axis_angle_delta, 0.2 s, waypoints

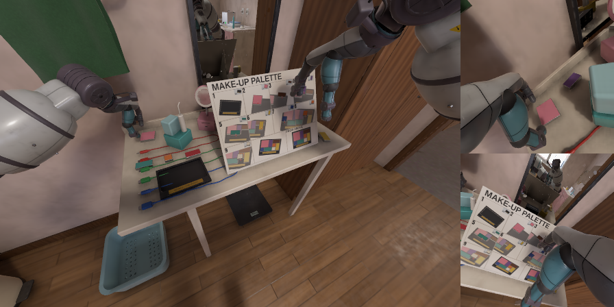R 614 -322 239, 0 0 -100, 100 0 0, 119, tips 21 -14 152, 30 130 154, 6 130 155. L 866 234 55, 0 0 -100, -100 0 0, 39, tips 22 -17 144, 22 -98 145, 8 -54 93. Base. Camera 269 -18 433, 70 -16 -70, -22 -97 0

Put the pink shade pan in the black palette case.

right position: 0.0 0.0 0.0
left position: 0.5 -0.5 -0.7; rotation: 0.12 0.10 -0.99 0.1; gripper: 3.9; thumb: 0.0 0.0 0.0; middle: 0.0 0.0 0.0
